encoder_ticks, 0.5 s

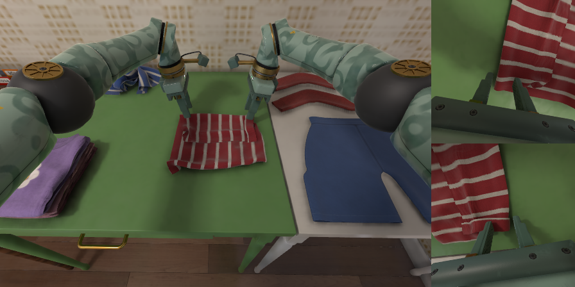R joints 102 5 -102 32 -99 97 -95, 671 -104 838, -7 18 -98, 100 1 -7, 38. L joints 102 1 -105 25 -95 97 -97, 677 88 840, -6 -19 -98, -100 0 7, 37. Torso joints 219. Base. Head 0 50. Camera 198 0 1247, 64 0 -77, 0 -100 0
3206,2110,884,2417,923,3156,966,38,3205,2057,857,2334,966,3154,941,37,219,0,0,2048,2048,2617

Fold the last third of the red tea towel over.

3180,2091,877,2389,918,3138,960,38,3162,1980,843,2181,962,3171,865,37,219,0,0,2048,2049,2617
